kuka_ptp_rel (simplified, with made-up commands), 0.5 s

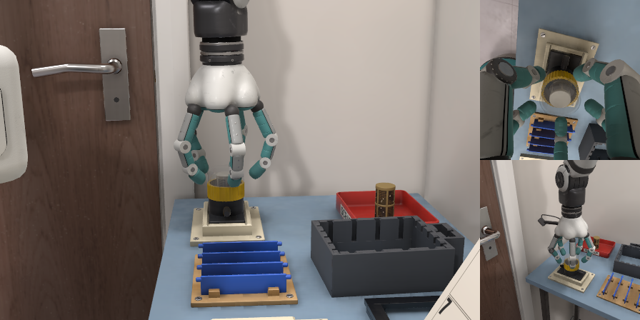R joints -10 43 97 0 39 102, 613 97 87, 0 0 -100, -4 -100 0, 67, tips 0 -42 146, 39 -14 146, 26 32 146, -23 35 146, -40 -12 146. Torso joints 728. Camera -43 -414 307, 78 58 -24, 59 -81 -1

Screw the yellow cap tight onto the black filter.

PTP_REL {A1 -0.02, A2 -6.68, A3 0.27, A4 0.04, A5 6.44, A6 -0.03}
GRIP(84.4)
SET_thumb({thumb_x 0.0, thumb_y -4.6, thumb_z 0.4})
SET_index({index_x 3.1, index_y -0.8, index_z 0.8})
SET_middle({middle_x 1.5, middle_y 2.3, middle_z 0.7})
SET_ring({ring_x -1.2, ring_y 1.0, ring_z 1.1})
SET_little({little_x -2.7, little_y -0.8, little_z 0.7})
